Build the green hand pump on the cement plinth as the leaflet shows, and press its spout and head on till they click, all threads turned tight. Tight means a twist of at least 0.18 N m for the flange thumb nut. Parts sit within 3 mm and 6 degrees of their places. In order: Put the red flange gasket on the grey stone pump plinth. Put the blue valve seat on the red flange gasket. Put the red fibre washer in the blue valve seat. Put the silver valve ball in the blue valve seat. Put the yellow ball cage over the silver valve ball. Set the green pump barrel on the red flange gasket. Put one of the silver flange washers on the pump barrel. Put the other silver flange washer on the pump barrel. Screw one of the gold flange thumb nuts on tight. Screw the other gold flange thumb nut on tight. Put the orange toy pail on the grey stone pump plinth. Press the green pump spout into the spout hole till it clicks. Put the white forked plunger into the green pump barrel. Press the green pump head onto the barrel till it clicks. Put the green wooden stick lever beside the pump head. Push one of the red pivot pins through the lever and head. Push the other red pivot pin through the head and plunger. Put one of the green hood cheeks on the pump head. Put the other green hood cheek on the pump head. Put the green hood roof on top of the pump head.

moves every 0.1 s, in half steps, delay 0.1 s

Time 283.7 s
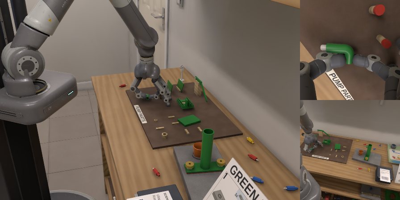C528 R498663570503600500598497481010t500481658i530595676m500514660r470595676e444517536

R500512498498500502500
R498512498
R500512498
hold
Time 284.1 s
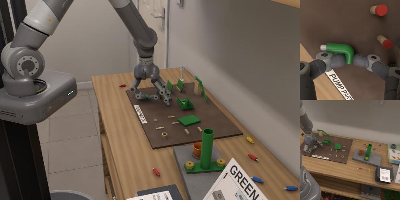C528 R498664570504600499598496481010t500481658i530596675m500514660r470596676e444517537

hold
Ri500499501m500496498
Rt500501500i500499500m500498500r500499500
Rt500499500i500500499m500501500r500501500
Rt500498500i500500499m500502500r500501500
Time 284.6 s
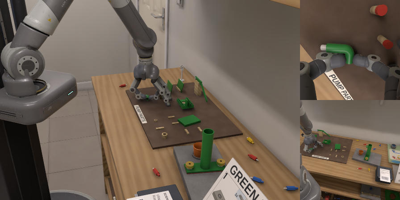C528 R498664570505600499598495481011t500481658i530596675m500515661r470596676e444517537

Rt500496499i500500501m500503499r500500501
Rt500495500i500498501m500504500r500498501
Ri500512494m500506500r500512493
Rt500498500i500521487r500515491
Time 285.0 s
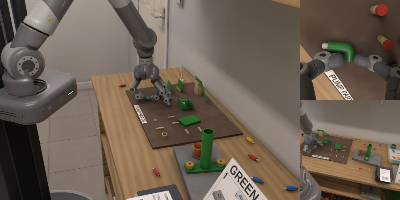C528 R498664569504600498598495481018t500477658i530597675m500518660r470598675e444518537

Rt500499500i500520488r500526482
Ri500522484r500521484
R500496498i500510492
R500480498i500506495r500504497
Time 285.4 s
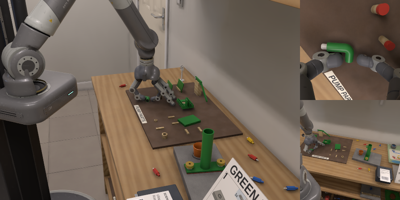C528 R498665569502600499598498481023t500476657i530623659m500522660r470624658e445518537

R500462500500504500500
R498460502500516500500i500504496
R497470503500530502500i500504496
R498478502501548504500
